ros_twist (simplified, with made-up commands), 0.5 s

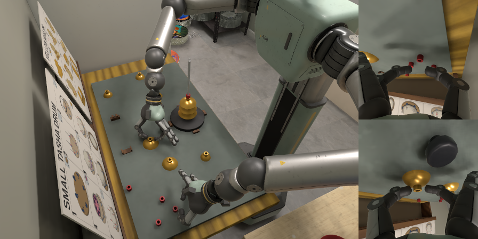R 636 39 918, 27 46 -85, -82 57 4, 25, tips 0 -22 129, 23 100 131, 0 20 131, -23 102 129. L 619 336 938, 43 -31 -85, 47 88 -8, 24, tips 0 22 129, 23 -103 129, 0 -20 131, -23 -102 129. Base. Camera 731 629 1680, -23 -63 -74, -94 34 0

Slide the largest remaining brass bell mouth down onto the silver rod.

right_twist: {linear: {x: 0.000, y: 0.000, z: 0.000}, angular: {x: 0.00, y: 0.00, z: 0.00}}
right_gripper: {position: 0.010}
right_thumb: {thumb_x: 0.000, thumb_y: 0.013, thumb_z: -0.002}
right_index: {index_x: 0.000, index_y: -0.002, index_z: 0.002}
right_middle: {middle_x: 0.000, middle_y: -0.020, middle_z: -0.002}
right_ring: {ring_x: 0.000, ring_y: 0.000, ring_z: 0.000}
left_twist: {linear: {x: 0.000, y: 0.000, z: 0.000}, angular: {x: 0.00, y: 0.00, z: 0.00}}
left_gripper: {position: 0.024}
left_thumb: {thumb_x: 0.000, thumb_y: 0.000, thumb_z: 0.000}
left_index: {index_x: 0.000, index_y: 0.000, index_z: 0.000}
left_middle: {middle_x: 0.000, middle_y: 0.000, middle_z: 0.000}
left_ring: {ring_x: 0.000, ring_y: 0.000, ring_z: 0.000}
cmd_vel: {linear: {x: 0.000, y: 0.000}, angular: {z: 0.000}}
